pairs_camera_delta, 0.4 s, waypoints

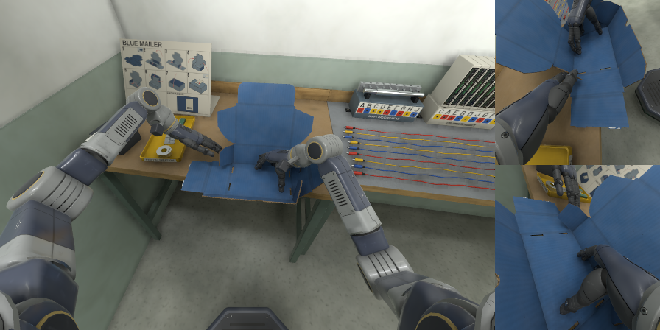R 75 41 686, -16 71 69, -60 -62 51, 96, tips 15 -13 123, 24 106 124, 7 106 125, -10 40 66, -21 39 60. L -184 -13 697, -5 81 58, -94 16 -29, 29, tips 55 -104 75, 25 -142 97, 5 -153 102, -17 -145 97, -39 -123 85. Base. Head 0 48. Camera 1404, 0 -67 -74

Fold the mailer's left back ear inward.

R: position x=+0 y=+7 z=+5 rotation rx=-2.0 ry=+0.6 rz=-0.7 thumb thumb_x=+0 thumb_y=+1 thumb_z=+0 index index_x=+0 index_y=+0 index_z=+0 middle middle_x=-2 middle_y=+1 middle_z=+2 ring ring_x=+0 ring_y=-1 ring_z=+1 little little_x=+0 little_y=+0 little_z=+0 | L: position x=+18 y=+11 z=-24 rotation rx=-0.5 ry=+0.8 rz=+3.6 grip=+1 index index_x=+1 index_y=+0 index_z=+0 ring ring_x=+0 ring_y=+0 ring_z=+0 | base forward=+0 left=+0 turn_left=+0.0 | head pan=+0.0 tilt=-0.1
